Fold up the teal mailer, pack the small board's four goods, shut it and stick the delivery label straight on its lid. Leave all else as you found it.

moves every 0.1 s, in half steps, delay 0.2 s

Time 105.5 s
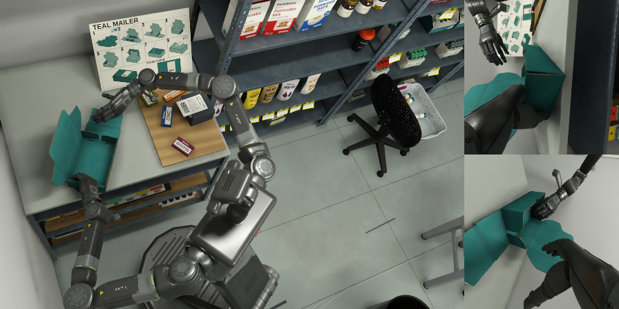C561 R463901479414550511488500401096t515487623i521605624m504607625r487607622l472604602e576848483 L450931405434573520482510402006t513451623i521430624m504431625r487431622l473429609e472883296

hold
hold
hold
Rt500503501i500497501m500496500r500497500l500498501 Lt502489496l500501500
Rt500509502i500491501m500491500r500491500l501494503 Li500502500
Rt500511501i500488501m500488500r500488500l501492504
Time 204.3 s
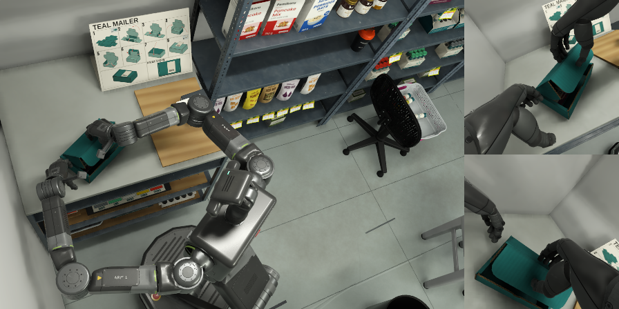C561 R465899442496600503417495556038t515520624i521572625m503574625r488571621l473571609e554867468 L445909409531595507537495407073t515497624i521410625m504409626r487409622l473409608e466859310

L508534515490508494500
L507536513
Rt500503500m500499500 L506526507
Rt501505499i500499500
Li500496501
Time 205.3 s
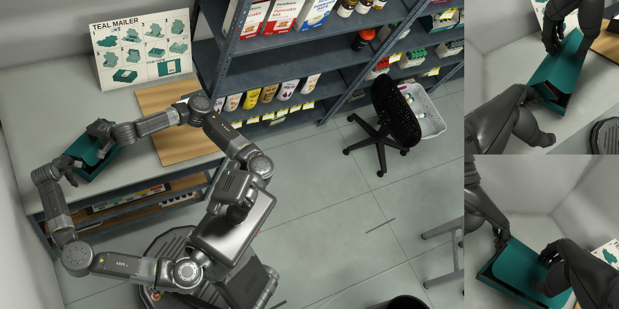C561 R465899442496600503417495556039t514519625i521573625m504574625r488571621l473571609e554867468 L446915413538592492526481405071t515497624i521413626m504409626r487409622l473409608e467862325

R509530502514500521500
R510536500519500528500t501502500i500501500 Li500492499
R512536497522500531500 Li500491499
R513536495523500533500t500501499r500503500l500504500
R515538494523500533500l500505500e523536509 Li500490499
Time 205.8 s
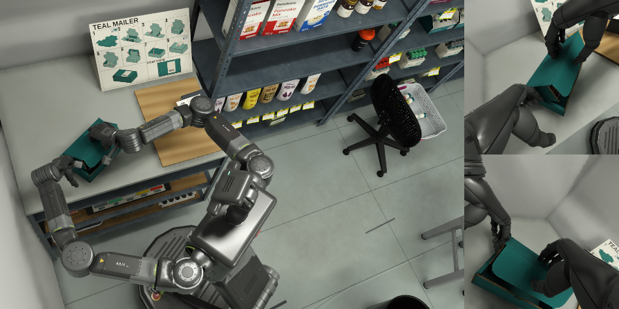C561 R466903442484598511419480555039t515519625i521573625m504573625r488571621l473571609e557871470 L446915413538592492526481405072t515497624i521412626m504409626r487409622l473409608e467862325

R516534492520500532500t501502500r500503500
R511522495513500519500t501503500
Rt501504500
R499504502500500502500
Rt502504500i500498500
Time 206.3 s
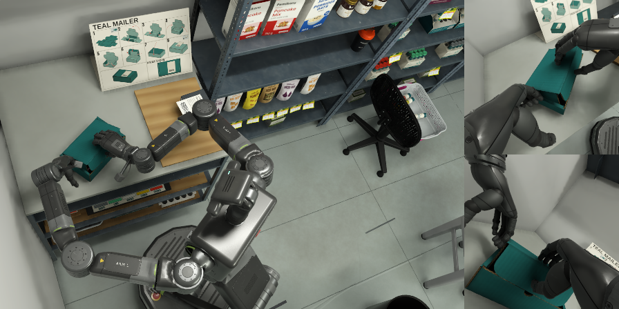C561 R468910440461588526427453549041t514518624i521574625m504575625r488574622l473575609e562879472 L447915413538592492526481405073t515497624i521410625m504409626r487409622l473409608e467862324

hold
R500500502m500497500 L500500502500500500500
Ri500497500
Rt502504500
Rt502505500m500496499 Li500496499
Li500497499
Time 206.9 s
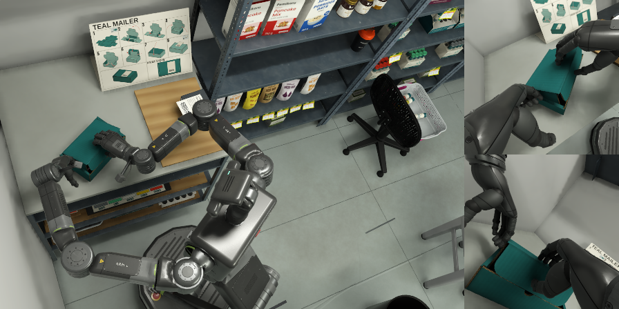C561 R469910440460587527428451549041t514519624i521575626m504575626r488574622l473576609e562880472 L446915413538592493526482405075t515497624i521406625m504409626r487409622l473409608e466862324

hold
R502510501503500505500 L506508499496500501500i500498499
R505518503509500510500t503506499i500497499 L508514498494500500500i500499500
R505518503508500508500 L508516498492500500500
Rm500495498 Li500502501
Ri499494499 L506516499
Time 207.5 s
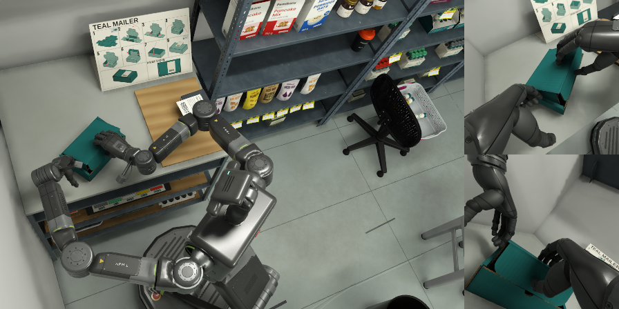C561 R469910440456585529429448548040t515520624i521575626m504575626r488574622l473576609e563881472 L446915413538592492526481405075t515497624i521405624m504410626r487409622l473409608e466862324

R499514504500502500500m500493498r500499500 Li500504501
hold
Ri500493499m500492498 Li500505501
R500510506t502502501
R498504507i500492499m500491498r500498500 Li500506501
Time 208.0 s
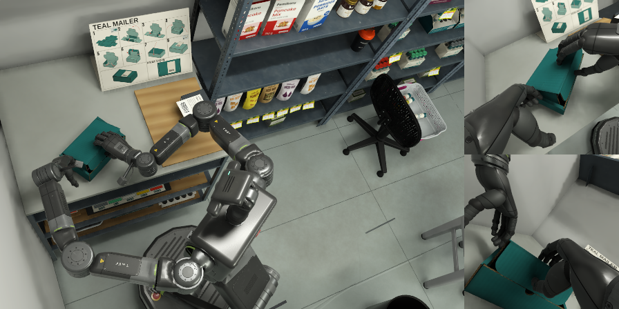C561 R469910440455584531431445547039t515521624i521576625m504576625r488575622l473576609e563881472 L447915413537592492527481406075t515497624i521406625m504409626r487409622l473409608e466862324

R496500507
R496502507m500492498 Li500507501
R496504507t501504500r500501500
R494506508m500495499 Li500507500
R494508508 Li500508500
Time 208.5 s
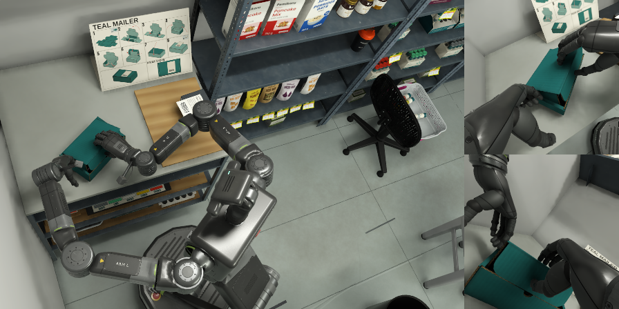C561 R469910441455584531430446547038t516518625i521571625m504572625r488573622l473576609e563881472 L446915414537592492527481406075t515497624i521407625m504409626r487409622l473409608e466862324

R496514507t501506499i500498500
R499514504t500507499m500499500 Li500508501
R500518502t500508499i500501501m500500501
R500516502i500502501m500501501
Rt500509499 Li499508501
